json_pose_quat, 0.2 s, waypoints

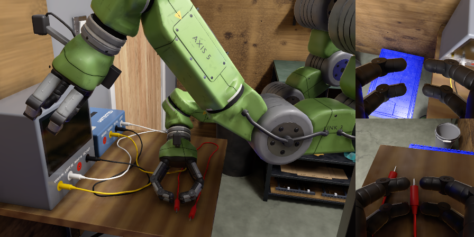R 402 172 876, -13 75 -64, 99 16 0, 10, tips 18 -13 131, 18 14 131, -18 14 131, -18 -15 131. L 576 338 1132, 60 8 -80, 14 -99 1, 19, tips 18 18 131, 18 -18 131, -18 -18 131, -18 18 130. Base. Camera 288 749 1324, 18 -91 -38, -98 -20 1
{"right": {"position": [0.402, 0.172, 0.876], "rotation": [0.322, -0.587, -0.691, -0.272], "gripper": 0.010, "thumb": [0.018, -0.013, 0.131], "index": [0.018, 0.014, 0.131], "middle": [-0.018, 0.014, 0.131], "ring": [-0.018, -0.015, 0.131]}, "left": {"position": [0.576, 0.338, 1.132], "rotation": [0.019, -0.946, -0.066, -0.317], "gripper": 0.019, "thumb": [0.018, 0.018, 0.131], "index": [0.018, -0.018, 0.131], "middle": [-0.018, -0.018, 0.131], "ring": [-0.018, 0.018, 0.130]}, "base": [0.000, 0.000, 0.000]}

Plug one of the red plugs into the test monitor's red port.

{"right": {"position": [0.402, 0.172, 0.875], "rotation": [0.323, -0.587, -0.691, -0.272], "gripper": 0.004, "thumb": [0.018, -0.010, 0.131], "index": [0.018, 0.009, 0.131], "middle": [-0.018, 0.009, 0.131], "ring": [-0.018, -0.010, 0.131]}, "left": {"gripper": 0.020, "ring": [-0.018, 0.018, 0.131]}}
